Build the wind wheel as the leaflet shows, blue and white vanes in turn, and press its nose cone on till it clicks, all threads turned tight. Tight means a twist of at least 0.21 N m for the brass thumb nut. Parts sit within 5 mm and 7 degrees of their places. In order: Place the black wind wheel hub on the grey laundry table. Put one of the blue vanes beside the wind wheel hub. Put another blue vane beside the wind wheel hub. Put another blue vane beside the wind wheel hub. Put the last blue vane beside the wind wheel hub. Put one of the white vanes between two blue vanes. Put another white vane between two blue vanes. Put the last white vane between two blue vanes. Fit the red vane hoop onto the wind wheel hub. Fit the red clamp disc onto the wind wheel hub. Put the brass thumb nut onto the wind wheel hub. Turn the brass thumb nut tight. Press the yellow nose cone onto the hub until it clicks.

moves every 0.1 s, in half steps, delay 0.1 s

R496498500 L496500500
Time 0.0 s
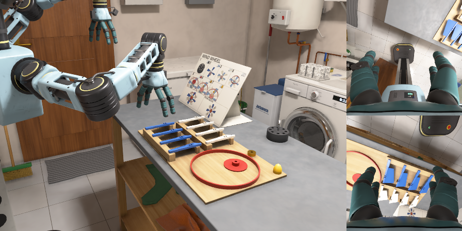C522 R483590491500600500426500567112t519434631i519566631m481566631r481434631e450560426 L421544583500600500574500433111t519566631i519434631m481434631r481566631e347510575

B500498503
B498492510
B496484521
R500500496 B495475532
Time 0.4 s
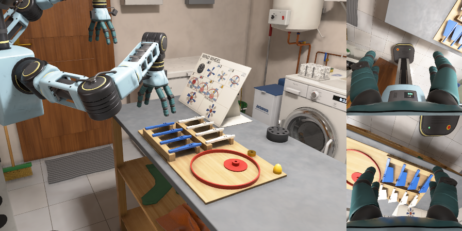C522 R484590492500600500424500565112t519434631i519566631m481566631r481434631e451560427 L420544584500600500576500435111t519566631i519434631m481434631r481566631e347510574

B494467541
B493460550
B492454559
B492449566
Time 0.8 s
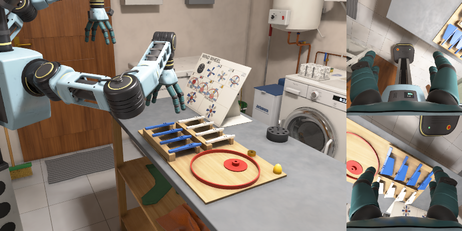C522 R493590499500600500417500555112t519434631i519566631m481566631r481434631e467560429 L418544581500600500583500445111t519566631i519434631m481434631r481566631e347510564

B492445571
B491441575
B491439578
B491438580
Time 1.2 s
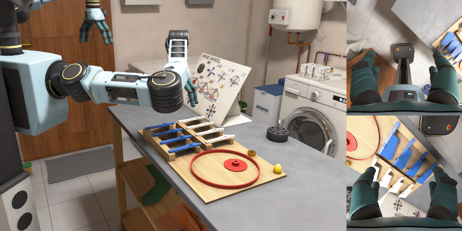C522 R505590513500600500407500536112t519434631i519566631m481566631r481434631e493560439 L414544578500600500593500464111t519566631i519434631m481434631r481566631e348510547

B491438580
B490439578
B491441574
B491445570
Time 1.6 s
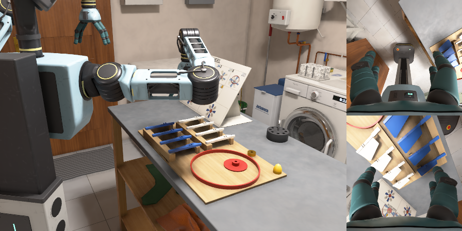C522 R514590531500600500401500514112t519434631i519566631m481566631r481434631e520559457 L411544573500600500599500486111t519566631i519434631m481434631r481566631e353510528

L496498498 B492450564
B492456557
B493462549
B494469540
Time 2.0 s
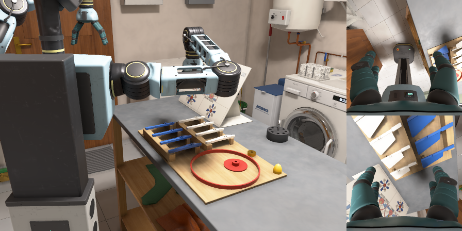C522 R519590546500600500400500496112t519434631i519566631m481566631r481434631e538559475 L410544569500600500600500504111t519566631i519434631m481434631r481566631e361510513

B496477530
B497485519
hold
hold
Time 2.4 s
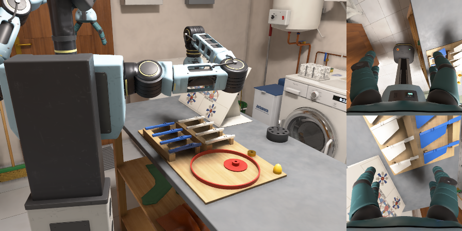C522 R520590553500600500401500488112t519434631i519566631m481566631r481434631e546559485 L409544567500600500599500512111t519566631i519434631m481434631r481566631e366510506

hold
hold
hold
hold
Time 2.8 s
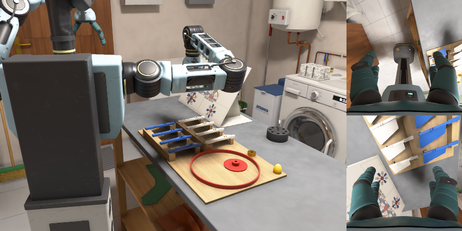C522 R519590552500600500401500488112t519434631i519566631m481566631r481434631e546560485 L408544567500600500599500512111t519566631i519434631m481434631r481566631e366510506

hold
hold
hold
hold
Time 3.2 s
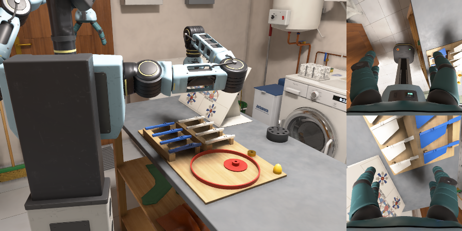C522 R520590552500600500401500488112t519434631i519566631m481566631r481434631e546560485 L409544567500600500599500512111t519566631i519434631m481434631r481566631e366510506

hold
R498498498
R494498498
R492498497
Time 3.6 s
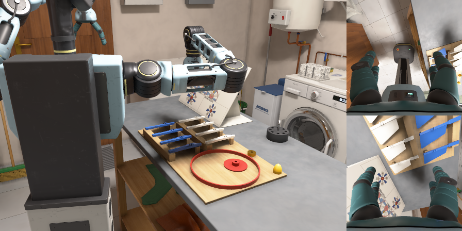C522 R520590552500600500401500488112t519434631i519566631m481566631r481434631e546560485 L409544567500600500599500512111t519566631i519434631m481434631r481566631e367510506

R490498497500498500500
R488498499
R486496499500496502500
R486496499
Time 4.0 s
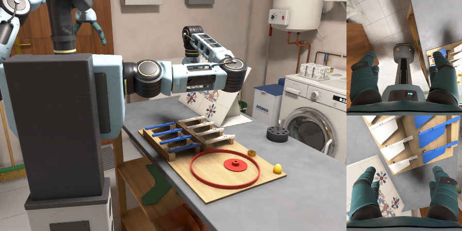C522 R518590553500600500401500487112t519434631i519566631m481566631r481434631e546559486 L409544567500600500599500512111t519566631i519434631m481434631r481566631e366510506

R484494499e500498506
R484494497500498500500e500498506
R482492497500496500500e499496508
R482492497e500494506
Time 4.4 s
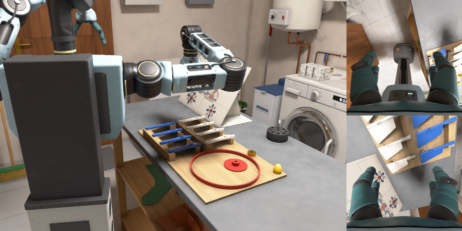C522 R516589553499600500401499486112t519434631i519566631m481566631r481434631e546559486 L409544567500600500599500512111t519566631i519434631m481434631r481566631e367510506

R482492497500496498500e498492506
R484492497e499492508
R486490495502498498500e498494506
R488488495502498498500e500496506
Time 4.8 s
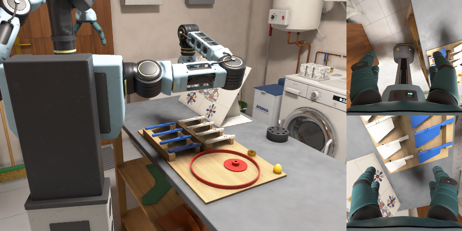C522 R514588553500600500401500484112t519434631i519566631m481566631r481434631e545558487 L409544567500600500599500512111t519566631i519434631m481434631r481566631e367510506

R488488493e500498504
R491488491500500496500e500496504
R493488491
R495490490
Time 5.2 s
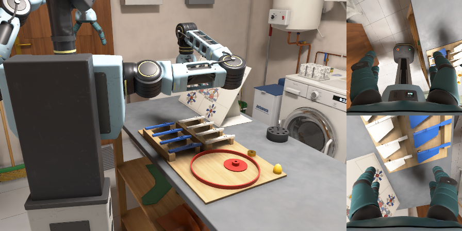C522 R512587552501600500401501484112t519434631i519566631m481566631r481434631e545557488 L409544567500600500599500512111t519566631i519434631m481434631r481566631e367510506

R495490490500502498500
R497492488
R497492488
R499492488500502500500e500502498
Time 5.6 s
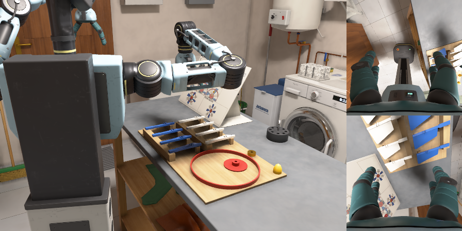C522 R512585551502600500401502484112t519434631i519566631m481566631r481434631e545557488 L409544567500600500599500512111t519566631i519434631m481434631r481566631e367510506

R499494488500504500500e500502496
R499494488e502504496
R499496488e502504496
R497496490500502500500e502504496
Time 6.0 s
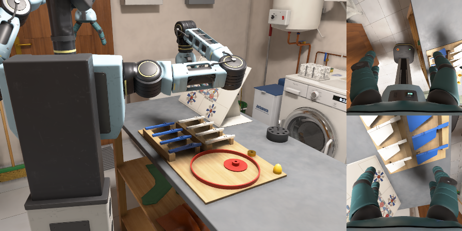C522 R512585549502600500401502486112t519434631i519566631m481566631r481434631e546558487 L409544567500600500599500512111t519566631i519434631m481434631r481566631e367510506

R497498490500502502500e502504496
R497498492e502504498
R497500492500502502500e502506498
R497500492500502502500e502504498
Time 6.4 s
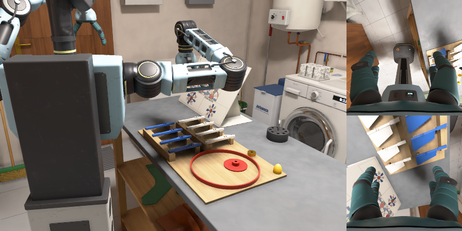C522 R512584548501600500401501487112t519434631i519566631m481566631r481434631e546558486 L409544567500600500599500512111t519566631i519434631m481434631r481566631e367510506

R495498492e502504498
R494498494500502502500e502502500
Re500502500
R496500496e500490494 Le504502502
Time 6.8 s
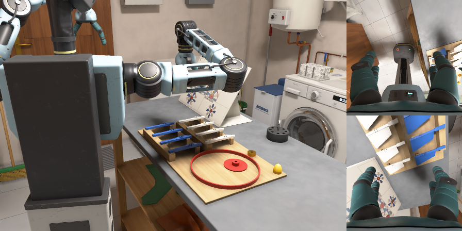C522 R511585547500600500401501488112t519434631i519566631m481566631r481434631e546559486 L409544567500600500599500512111t519566631i519434631m481434631r481566631e367510506

Re500488494
hold
hold
hold
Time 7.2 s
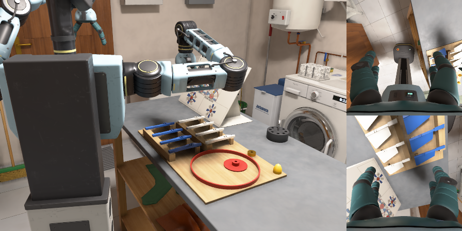C522 R511585547500600500401500488112t519434631i519566631m481566631r481434631e546558485 L409544567500600500599500512111t519566631i519434631m481434631r481566631e367510506

hold
hold
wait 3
R496496494
hold
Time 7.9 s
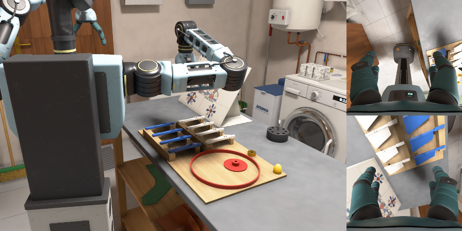C522 R511585547500600500401500488112t519434631i519566631m481566631r481434631e546558485 L409544567500600500599500512111t519566631i519434631m481434631r481566631e366510506

hold
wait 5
R498500498500500502500
hold
R498502498500502504500
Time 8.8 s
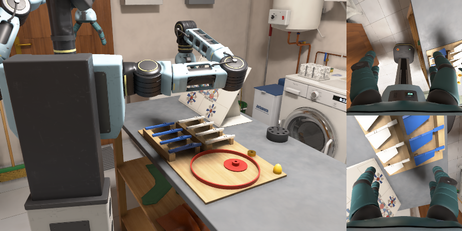C522 R511585547500600500401500488112t519434631i519566631m481566631r481434631e546558485 L409544567500600500599500512111t519566631i519434631m481434631r481566631e366510506

R498502498
R498504498500502504500e500510500 Le504502502
R498506498500502504500e500510502
R496506500500502506500e500512500
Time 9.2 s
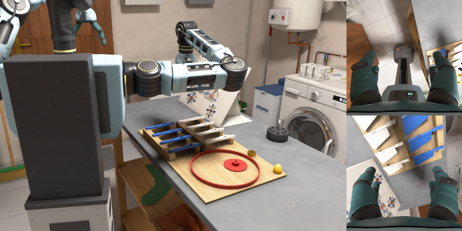C522 R511585547498600500401498489112t519434631i519566631m481566631r481434631e546558484 L409544567500600500599500512111t519566631i519434631m481434631r481566631e366510506

R494508500500502506500e500514502 Le504504502
R492508501499502508500e500516504 Le504502502
R488508503499500508500e498518506 Le504500504
R486510505499498510500e498518506
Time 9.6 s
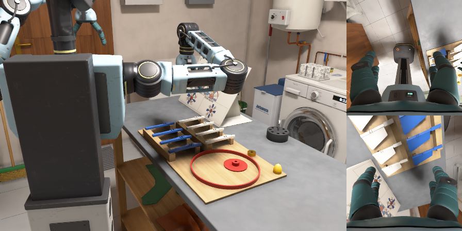C522 R511586547495600499401495490112t519434631i519566631m481566631r481434631e546561485 L409544567500600500599500512111t519566631i519434631m481434631r481566631e367510506

R482510505499498510500e495516512
R478510507499496510500e497518514 Le502502502
R473510508499496510500e495520520
R469508510499494508500e495516522
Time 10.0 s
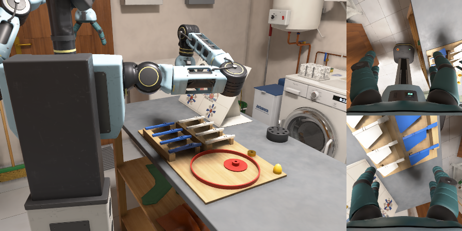C522 R508588548490599499401490489112t519434631i519566631m481566631r481434631e546563486 L409544567500600500599500512111t519566631i519434631m481434631r481566631e366510506

R467508512499492508500e495514522
R463506514501490508500e492510528
R461504513502490506500e492508528
R461500513502488504500e492506530
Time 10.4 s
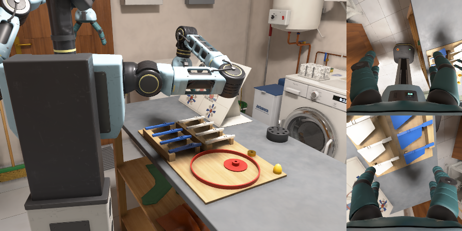C522 R504590550486599498402486486112t519434631i519566631m481566631r481434631e545565489 L409544567500600500599500512111t519566631i519434631m481434631r481566631e366509506

R461498513502488502500e490502533
R461496513502488500500e490496535
R461494513502488498500e490488535
R465490514502488496500e490482535
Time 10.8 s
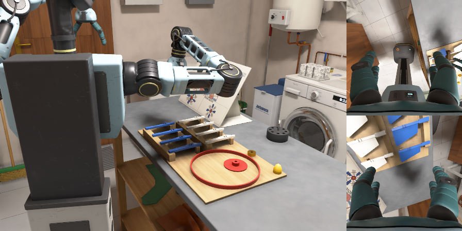C522 R498590553484599497403484480112t519434631i519566631m481566631r481434631e543566494 L409544567500600500599500512111t519566631i519434631m481434631r481566631e366509506

R469488512502490496500e490478531
R473488510502490494500e492476528
R479488511503492492500e492474526
R483488509503494490500e493470522 Le502502502
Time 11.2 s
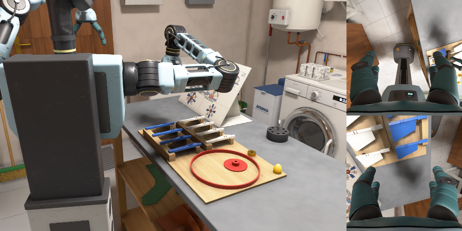C522 R493589555487599497404486474112t519434631i519566631m481566631r481434631e542563499 L409544567500600500599500512111t519566631i519434631m481434631r481566631e366509506

R487486507503494490500e493470518 Le502504502
R492486505503496490500e493470514 Le502506502
R496486506503496490500e493472510
R498488504503498490500e496472506
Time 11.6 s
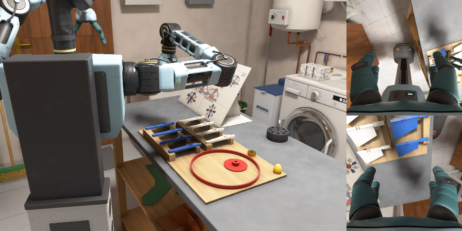C522 R491587557492600498405492470112t519434631i519566631m481566631r481434631e541559502 L409544567500600500599500512111t519566631i519434631m481434631r481566631e366509506

R500488504503500490500e496474506
R502488502503500492500e496480506
R502490502503500492500e498482502
R502492500e498486502
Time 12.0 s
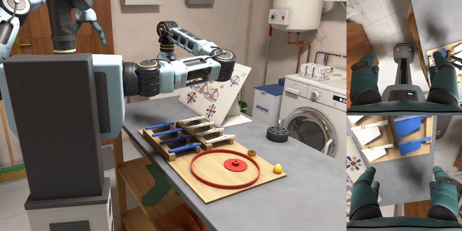C522 R491585558497600499405497469112t519434631i519566631m481566631r481434631e540555503 L409544567500600500599500512111t519566631i519434631m481434631r481566631e366510506

R502494500e498490502
R502494498500500496500e500494500
R500496498e498492502
Re500496500
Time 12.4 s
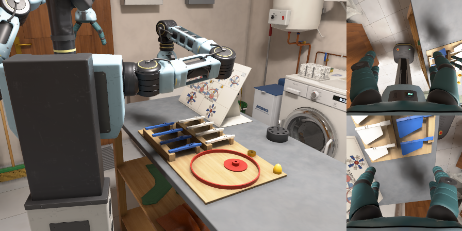C522 R492585558499600500405499469112t519434631i519566631m481566631r481434631e540553503 L409544567500600500599500512111t519566631i519434631m481434631r481566631e366510506

hold
hold
hold
hold
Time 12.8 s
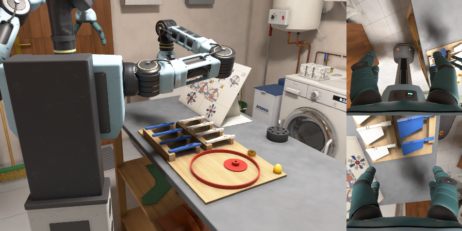C522 R492584558500600500405500469112t519434631i519566631m481566631r481434631e540552503 L409544567500600500599500512111t519566631i519434631m481434631r481566631e366510506

R516500493500502500500t500505500i500495500m500495500r500505500
R541504487
R584508475502504500500t500505500
R623512466502506500500t500503501i500495502m500495502r500505502
R653516458500508500500t500510502i500485503m500485503r500515503
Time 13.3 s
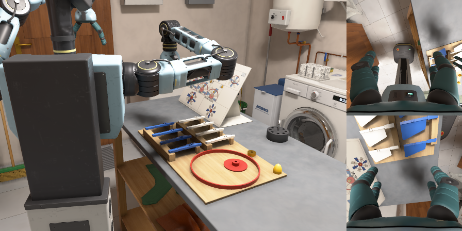C522 R497585557500600500405500470106t519439631i519561631m481561631r481439631e542554499 L409544567500600500599500512111t519566631i519434631m481434631r481566631e366510506

R669518453500508500500t500503501i500496501m500496501r500504501
R678520450500510498500t500506501i500490501m500490501r500510501
R682520450500510498500t500495498i500507497m500507497r500493497
R684520448500510496500
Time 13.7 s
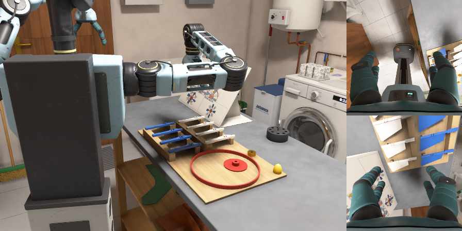C522 R522588551499600500403499474092t519445633i519553633m481553633r481447633e546559483 L409544567500600500599500512111t519566631i519434631m481434631r481566631e366510506

R686520448500508496500i500508498m500508498r500492498e500516438
R686520448498508496500e499514454
R686520448498508496500t500499500e498514472
R686520448500510496500
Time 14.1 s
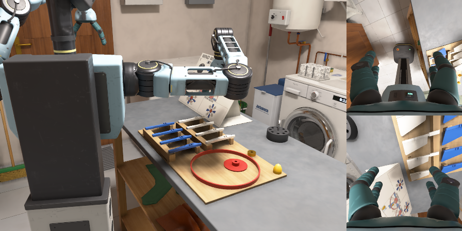C522 R550591544499600501402499479103t519441631i519559631m481559631r481441631e547561471 L409544567500600500599500512111t519566631i519434631m481434631r481566631e366510506

R684520448500510496500
R684520448500510496500
R682520450500510496500
R672524451500508496500
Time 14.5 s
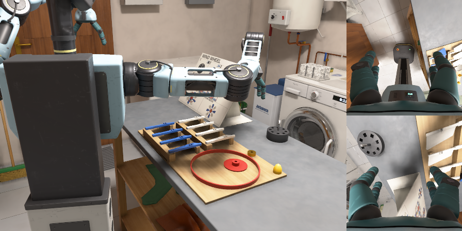C522 R579594536498600501401498483104t519440631i519560631m481560631r481440631e547562471 L409544567500600500599500512111t519566631i519434631m481434631r481566631e366510506

R653530458500508496500
R613544465
R574554477498504494500
R539554485
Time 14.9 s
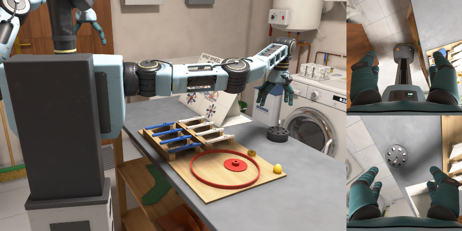C522 R604599530497600501401497488104t519440631i519560631m481560631r481440631e546558482 L409544567500600500599500512111t519566631i519434631m481434631r481566631e366510506

R519546491
R506530494
hold
hold
